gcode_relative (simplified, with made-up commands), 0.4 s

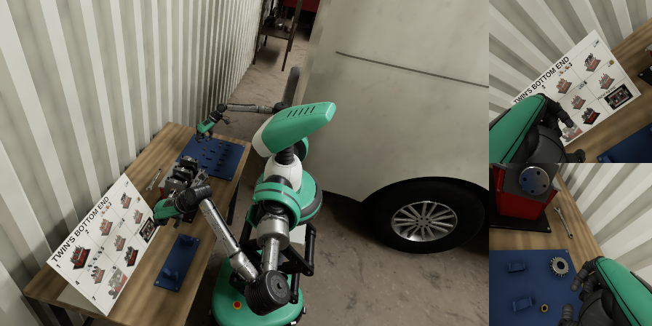R 497 -389 92, -1 1 -100, 71 71 0, 11, tips 18 29 107, 17 65 108, 6 43 74, -10 40 66, -22 39 59. L 380 340 282, 0 1 -100, -100 1 0, 22, tips 15 -21 124, 15 -73 125, 6 -43 74, -10 -40 66, -21 -39 60. Base. Camera 96 935 1112, 9 -77 -63, -96 -23 14

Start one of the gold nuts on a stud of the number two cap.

T1 G91 G1 X7.8 Y-43.4 Z-57.6 A-0.5 B-0.2 C4.3 S10.3
